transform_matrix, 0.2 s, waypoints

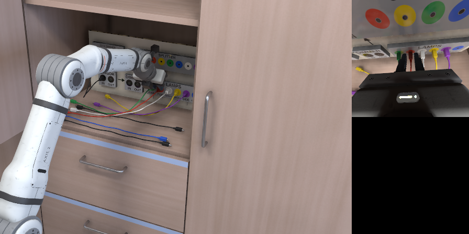R 806 -58 90, 74 -1 -67, -1 -100 0, 20. Base. Camera -530 -619 655, 85 31 -43, 36 -93 5
matrix: 0.668 -0.008 0.744 0.806 -0.004 -1.000 -0.007 -0.058 0.745 0.002 -0.668 0.090; gripper: 0.020
base: 0.000 0.000 0.000

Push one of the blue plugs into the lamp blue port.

matrix: 0.672 -0.013 0.741 0.791 -0.010 -1.000 -0.009 -0.060 0.741 -0.001 -0.672 0.103
